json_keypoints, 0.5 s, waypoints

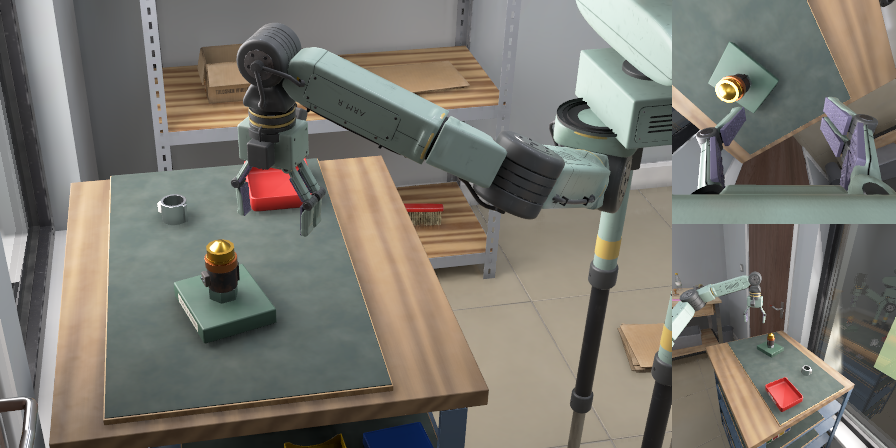R 752 95 219, -1 0 -100, -81 59 0, 95. Camera 908 1345 985, -16 -83 -53, -98 19 0
{"arm": {"points": [752.6, 96.0, 339.2, 798.3, 61.5, 219.1, 705.5, 129.4, 219.4]}}

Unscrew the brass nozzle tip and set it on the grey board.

{"arm": {"points": [825.1, 28.6, 326.3, 861.1, -16.1, 206.3, 788.7, 73.3, 206.4]}}
